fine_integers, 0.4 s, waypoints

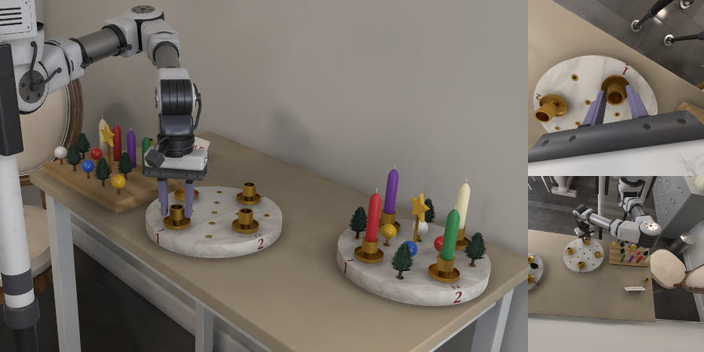R 393 -275 64, 0 -1 -100, -51 86 -1, 36. Base. Camera -397 -1040 575, 76 54 -37, 59 -80 5
39288,-27485,6362,8368,-30247,113,3635,0,0,0

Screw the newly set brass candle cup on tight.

39268,-27462,6345,20859,-23379,85,3634,-9,-9,-1
